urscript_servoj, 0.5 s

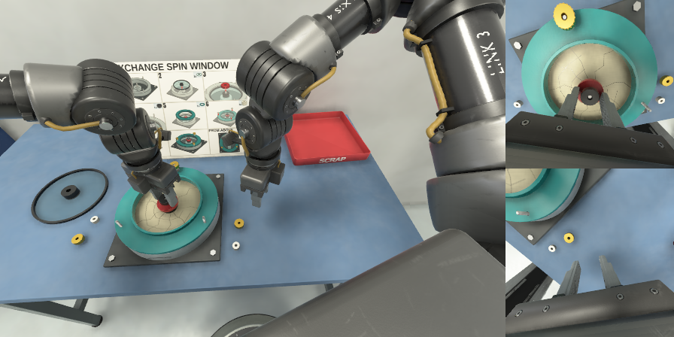R joints 124 20 -121 134 -56 12 154, 388 -160 104, 0 0 -100, 70 -72 -1, 36. L joints 109 7 -110 102 -69 16 136, 487 55 80, 0 -1 -100, -74 -67 1, 39. Torso joints 653. Base. Camera 123 -30 527, 62 -26 -74, -39 -92 0
servoj([2.1653, 0.3566, -2.1051, 2.3370, -0.9731, 0.2065, 2.6923]) # right
rq_move(172) # right
servoj([1.9096, 0.1258, -1.9137, 1.7782, -1.2048, 0.2720, 2.3781]) # left
rq_move(165) # left
set_torso([0.653])
set_base([0.000, 0.000, 0.0000])

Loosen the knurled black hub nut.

servoj([2.1679, 0.3578, -2.1041, 2.3378, -0.9733, 0.2089, 2.6926]) # right
servoj([1.9932, 0.0887, -2.0415, 1.7929, -1.0637, 0.3258, 1.2724]) # left
set_torso([0.652])
